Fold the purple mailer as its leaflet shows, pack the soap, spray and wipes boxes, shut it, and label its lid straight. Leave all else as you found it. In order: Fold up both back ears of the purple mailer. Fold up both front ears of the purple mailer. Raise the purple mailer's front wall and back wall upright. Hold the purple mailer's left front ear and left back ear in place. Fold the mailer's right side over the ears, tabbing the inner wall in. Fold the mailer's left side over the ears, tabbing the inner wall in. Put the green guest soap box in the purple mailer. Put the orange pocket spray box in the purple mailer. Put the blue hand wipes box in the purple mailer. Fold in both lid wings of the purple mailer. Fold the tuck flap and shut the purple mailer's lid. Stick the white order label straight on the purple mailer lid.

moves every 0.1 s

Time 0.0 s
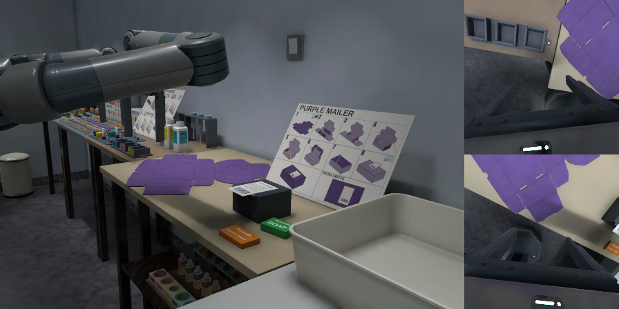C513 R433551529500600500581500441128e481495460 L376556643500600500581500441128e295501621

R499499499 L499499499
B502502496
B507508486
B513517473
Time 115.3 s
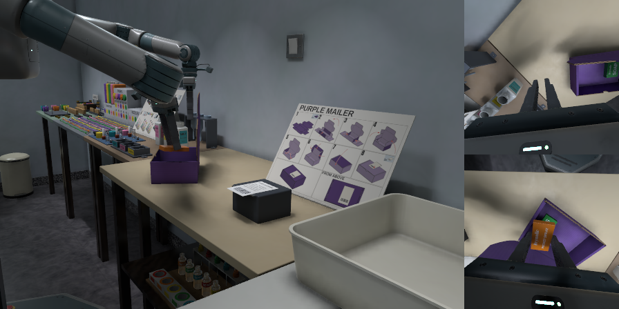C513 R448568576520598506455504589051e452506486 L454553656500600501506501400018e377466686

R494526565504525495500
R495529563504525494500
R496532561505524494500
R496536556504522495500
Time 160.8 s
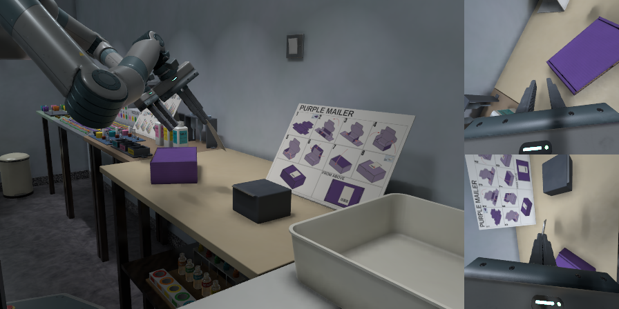C513 R477540541557580519424560475000e428514446 L440560634562578498461528412028e345476695

R464510559499508498500e538484562 L510508485509519514500
R464511558500508497500e544470563 L510507484508519514500
R465513557501508496500e546461567 L509506482507520514500
R465514555501508494500e540460574 L508505481507520513500
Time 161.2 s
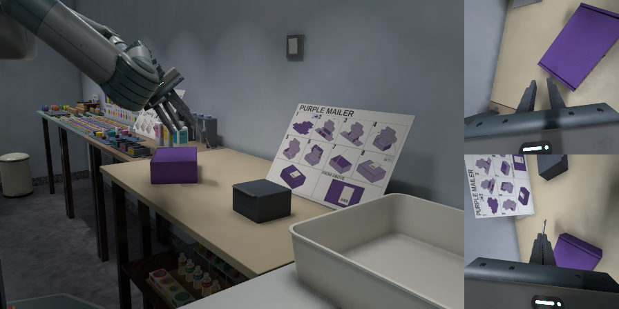C513 R466544561562577514425563482000e441508467 L444563629549587493439528426028e358470693

R464515554502507493500e530463581 L507503480506521513500
R464515553502507492500e519469586 L506503480505521513500
R464515552502507491500e507477587 L505502480504522512500
R467514549502507492500e497484583 L505502479504522512500
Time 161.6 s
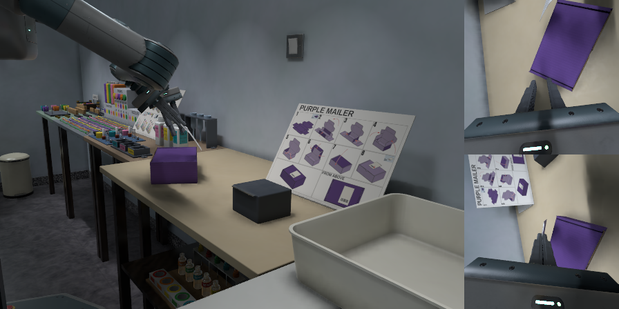C513 R455549578570571509430571489000e448498493 L446564623534593488420522444028e371463688

R473510539502505493500e493487568 L505501478503522512500
R480507528502504495500e494487550 L504501478502522512500
R488504515e497490529 L504501478501522511500
L504501477500522511500
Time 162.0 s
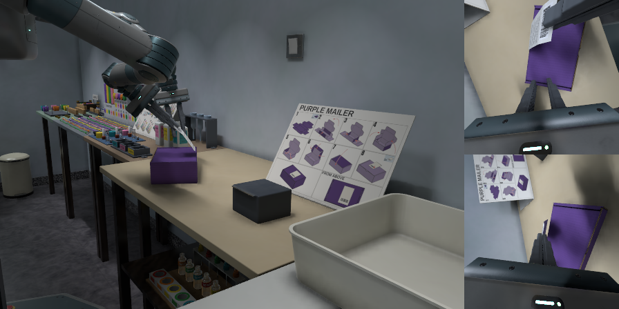C513 R449552587574567507434575493000e446494512 L448565617519597484407512465028e382457681

L503502478499522510500
L504501478498521509500
L502500482498517507500
L501500486498512505500
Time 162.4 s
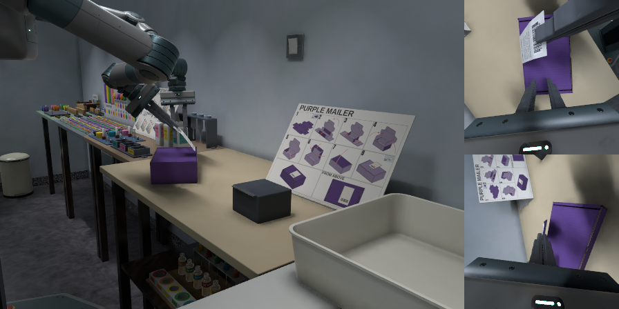C513 R449552587574567507434574494000e446493514 L449566611505598479401502486028e390457675

L500500491499507503500
L500499495
hold
hold
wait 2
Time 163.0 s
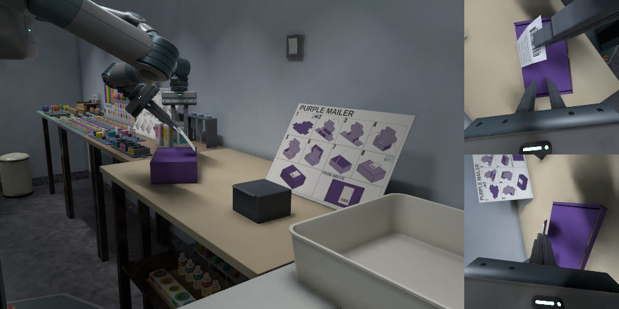C513 R449552587574567507433574494000e446494514 L449566609502598478401500490028e392457673

hold
hold
R500499498
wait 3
R497503498e500498502
R495507497e500496504
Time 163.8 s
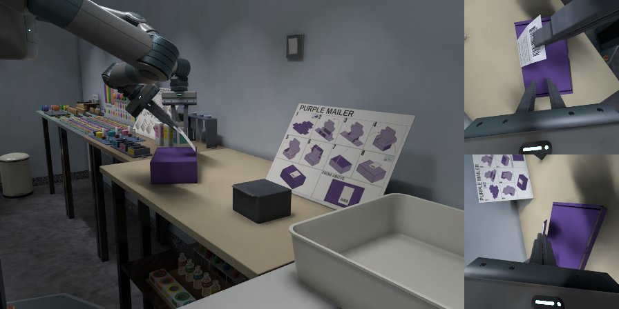C513 R449552587574567507433574494000e446493513 L449566609502598478401500490028e392457673

R492512497e500494508
R490514497e500492512
R488513498e500492513
R488511498e499494512
